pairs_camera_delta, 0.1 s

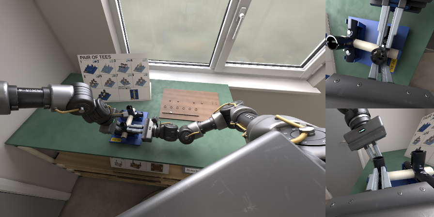R -168 101 658, -99 -9 7, 11 -81 57, 9. L -225 96 661, 12 42 90, -12 91 -41, 8. Base. Camera 655, 0 -63 -77

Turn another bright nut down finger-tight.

R: position x=+1 y=-2 z=+2 rotation rx=-29.5 ry=-2.7 rz=+2.2 grip=+15 | L: position x=+0 y=+0 z=+0 grip=-8 | base forward=+0 left=+0 turn_left=+0.0
